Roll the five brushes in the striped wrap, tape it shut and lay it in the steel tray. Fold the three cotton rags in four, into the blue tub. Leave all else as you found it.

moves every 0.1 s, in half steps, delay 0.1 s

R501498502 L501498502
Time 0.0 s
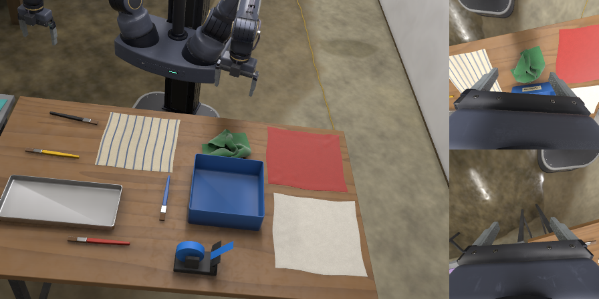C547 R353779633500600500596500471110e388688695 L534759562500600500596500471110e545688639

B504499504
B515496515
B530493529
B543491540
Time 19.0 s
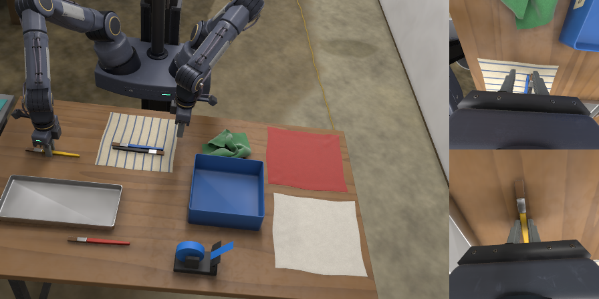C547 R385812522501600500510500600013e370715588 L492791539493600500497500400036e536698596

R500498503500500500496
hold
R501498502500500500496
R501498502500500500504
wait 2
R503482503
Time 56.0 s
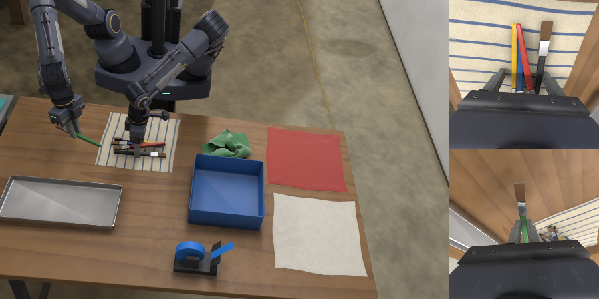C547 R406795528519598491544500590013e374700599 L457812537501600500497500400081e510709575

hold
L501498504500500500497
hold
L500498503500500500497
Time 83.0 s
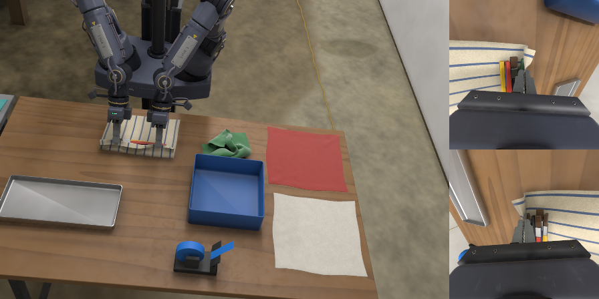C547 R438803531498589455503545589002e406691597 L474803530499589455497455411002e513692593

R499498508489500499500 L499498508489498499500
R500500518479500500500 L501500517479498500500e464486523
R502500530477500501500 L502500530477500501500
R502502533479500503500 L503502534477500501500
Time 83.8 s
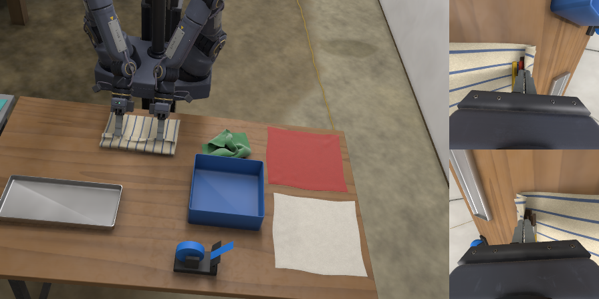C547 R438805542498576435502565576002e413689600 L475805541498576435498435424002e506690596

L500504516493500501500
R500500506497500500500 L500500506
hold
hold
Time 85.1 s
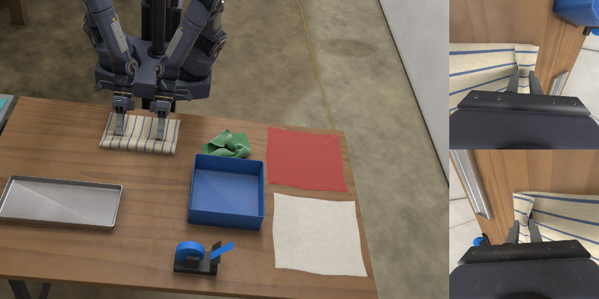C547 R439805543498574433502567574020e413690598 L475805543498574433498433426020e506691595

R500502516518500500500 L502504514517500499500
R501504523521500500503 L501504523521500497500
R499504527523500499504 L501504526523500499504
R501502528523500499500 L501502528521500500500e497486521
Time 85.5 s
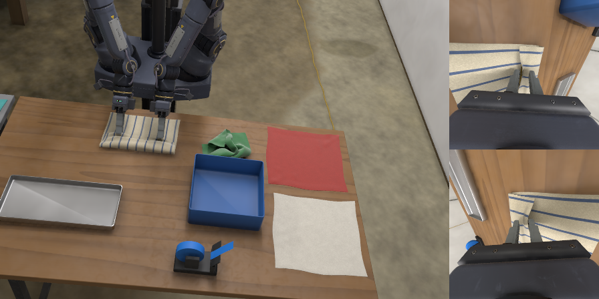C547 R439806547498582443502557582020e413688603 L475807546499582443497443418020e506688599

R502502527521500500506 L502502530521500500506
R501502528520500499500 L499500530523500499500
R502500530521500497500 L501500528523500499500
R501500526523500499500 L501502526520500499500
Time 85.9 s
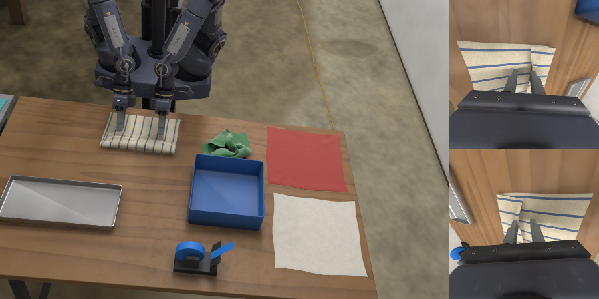C547 R439807554499591459503541591026e411686605 L475807553499591459497459409026e508687601

R500500521521500500500 L501502520520500499500
R500502516514500501500 L500500513516500500500
R501500507506500500503 L501498507506500500503
hold
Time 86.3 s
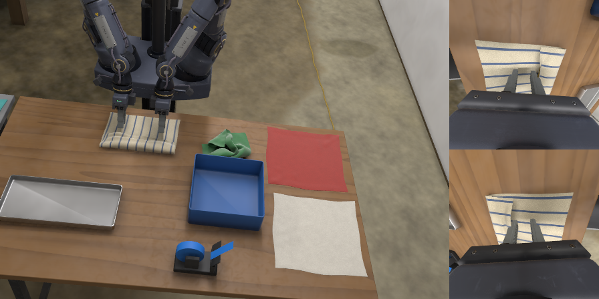C547 R439807556499595469503531595026e406687604 L475807555499595469497469405026e513687599

hold
hold
hold
hold
R500500513510500499500 L499502514510500499500
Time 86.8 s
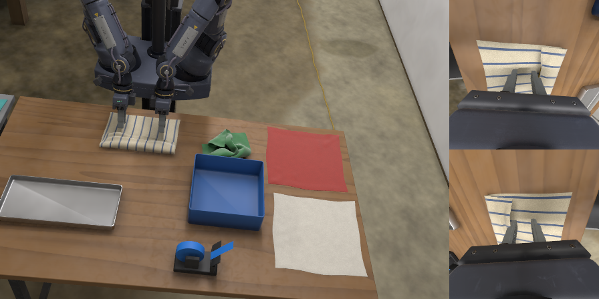C547 R439807556499595469503531595029e406687604 L475807555499595469497469405029e513687600

R502502527520500499500 L499502530520500499500
R504502541523500499500 L499502543524500501500
R504502551523500499500 L499502551524500501500
R503502550523500499500 L500502550523502499500
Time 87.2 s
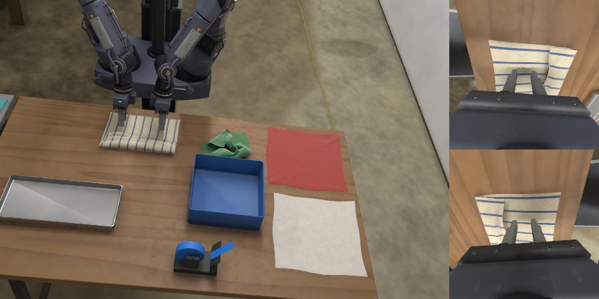C547 R440808564499599484503516599029e401688602 L475808564499599485497485401029e517689598

R502504543523500499500 L501504541521502500500
R502508530516500500500 L501508528516500500500
R500510518510500499500 L501510517510498499500
R500512513507500499500 L500510513507500499500
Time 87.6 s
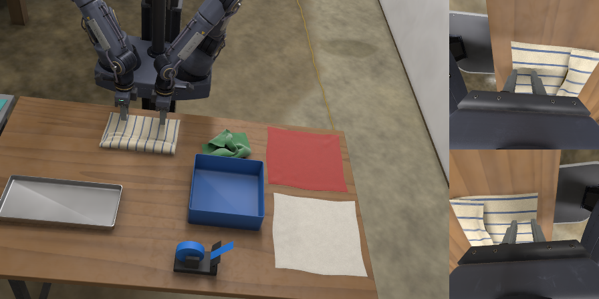C547 R440809571500600496503504600029e399690600 L475809570500600496497496400029e519690595

R499512508506500500500 L499512508507500499500
R500512506 L501512504
R500510503 L501510502
R501508502 L500508503
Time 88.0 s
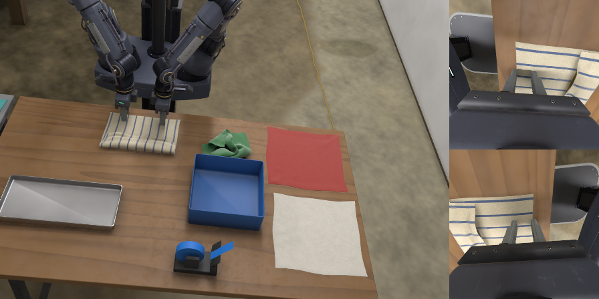C547 R440812572500600500503500600029e399691597 L475812571500600500497500400029e519692593

R501504502 L498504501
hold
R500502500500500500493 L501502502500500500493
L500502500
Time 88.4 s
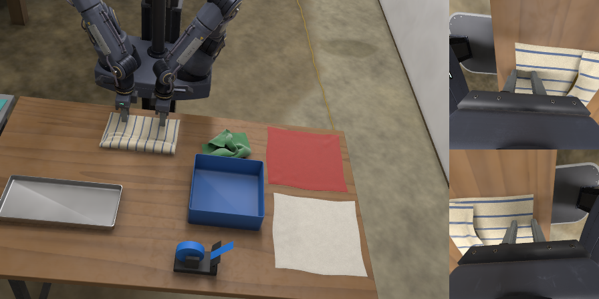C547 R440812572500600500503500600029e400692597 L475812571500600500497500400029e518692592

R500502497 L500502497
R499502493 L500502494
R498502491500500500493 L499502493500500500493
R498502491 L499502490
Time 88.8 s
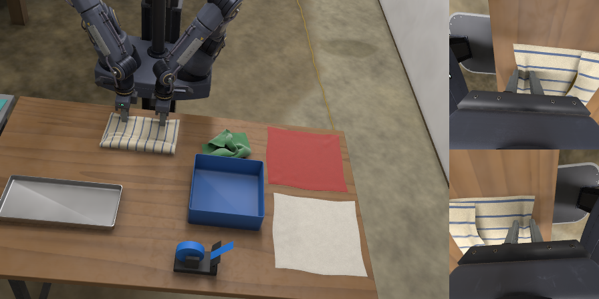C547 R440812571500600500503500600016e399692596 L475812570500600500497500400016e518693592

R499502490500500500494 L499502490500500500494
R499502493 L499502493
R499502496499500498497 L500502494498500501497
hold
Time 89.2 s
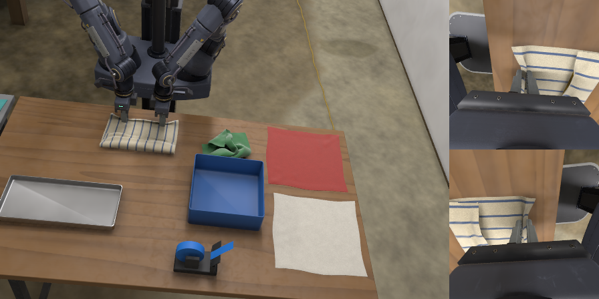C547 R440812569500600500503500600004e399693596 L475812568500600500497500400004e519693591

R500502500500500500497 L502502499499500498497
hold
L501502502
R498500501 L501500502500500500500
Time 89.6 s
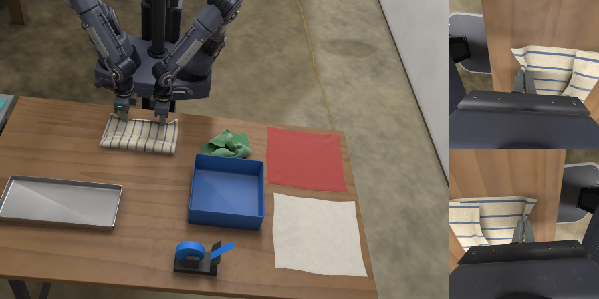C547 R440812569500600500503500600002e399693596 L475812568500600500497500400002e518693591

R500492500 L502492499503500500500
R500482497503500500500 L500482497
R501472492506500500500 L500472494503500500500
R501466486506500500500 L501468489506500500500
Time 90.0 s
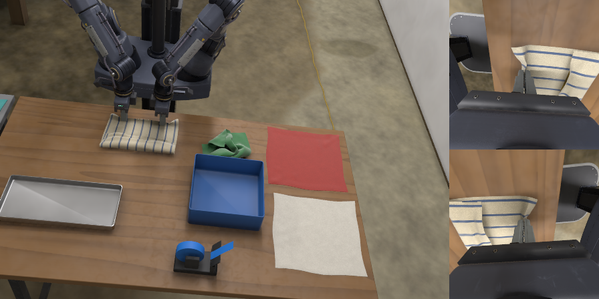C547 R440809568500600502503498600002e397692597 L475809567500600502497502400002e521693592

R498466476508500501500 L499468474510500499500
R497468463513500500500 L497468463514500498500
R498474452517500499500 L498472452516500500500
R499478443517500499500 L499478443516500500500
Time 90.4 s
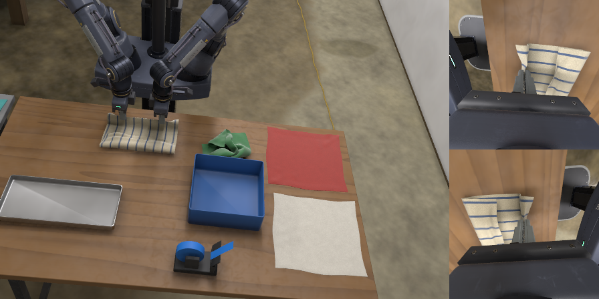C547 R440802560500599512503488599002e395695594 L475802559500599511497511401002e523695589

R498486436517500499500 L499486438518500500500
R497492434518500500500 L497492434520500499500
R499496438520500502500 L498498436520500499500
R499498438518500500500 L498498439520500499500
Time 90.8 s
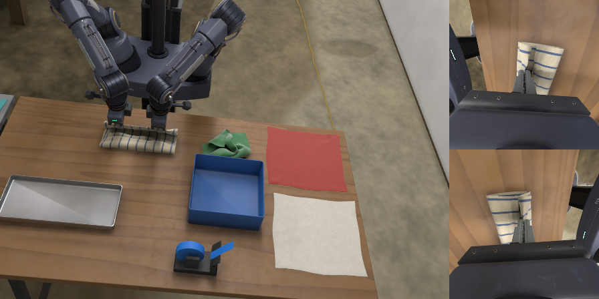C547 R439800545501597526503474597002e397704583 L474800545501596526497526404002e520705579

R498504442518500500500 L499502443518500500500
R497508450518500500500 L498508449517500499500
R498512454518500500500 L500514453517500499500
R499516462517500499500 L499516462517500499500
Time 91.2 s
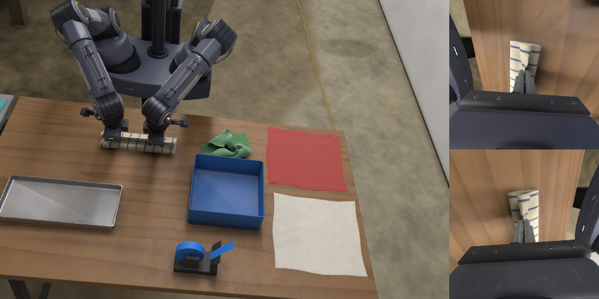C547 R439802533501592540503460592002e402717572 L474802533501592540497540408002e515717569

R498520470516500500500 L500518469516500500500
R499520477514500501500 L498520476513500500500
R500516482513500500500 L499518483513500500500
R501512489513500500500 L499512490513500500500
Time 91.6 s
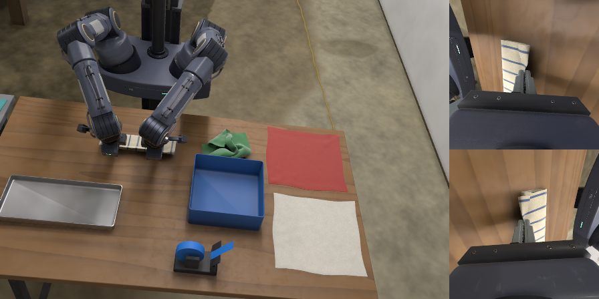C547 R439806527501587550503450587002e407729566 L473806527502587550497550413002e509730562

L500506497507500499500
R501502502
hold
L501498502
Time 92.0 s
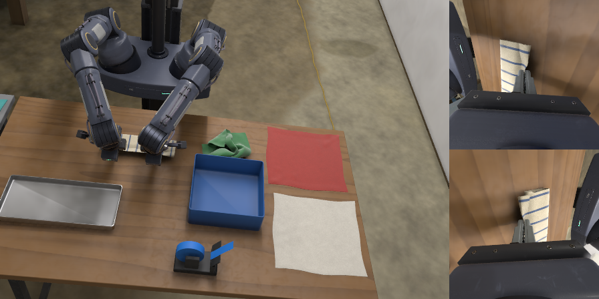C547 R439807527501585553503447585002e408732564 L473807526502585553497553415002e508733561

hold
hold
R499500496 L500502497
R498502491 L499502493
R499504490 L499504490
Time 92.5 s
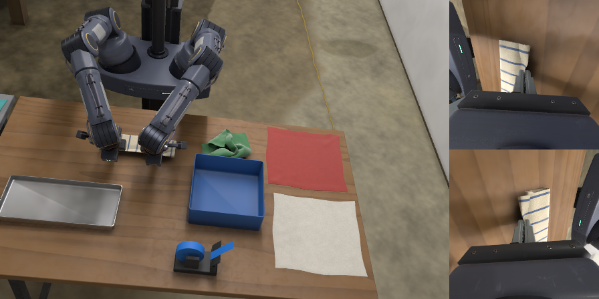C547 R439807525501585553503447585002e409734564 L473807525502585553497553415002e507734561

R501504492500500500518 L499504490500500500518
hold
L500498500
R498496501
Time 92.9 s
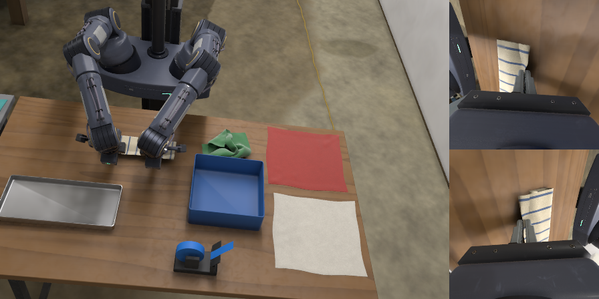C547 R439808524501585553503447585020e410736563 L473808523502585553497553415012e506736560

hold
hold
R501500502 L500500500497500500500
R500500494489500499500 L500500494487500500500
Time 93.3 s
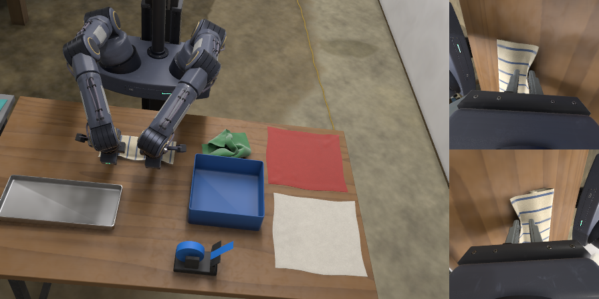C547 R439808524501585553503447585020e410736563 L473808523502585552497552415020e506736560

R500502487477500501504 L500500487479500500504
R499500480472500501500 L500498479474500501500
R499500474472500501507 L499500474473500502507
R498498470476500499500 L499498472476500502500
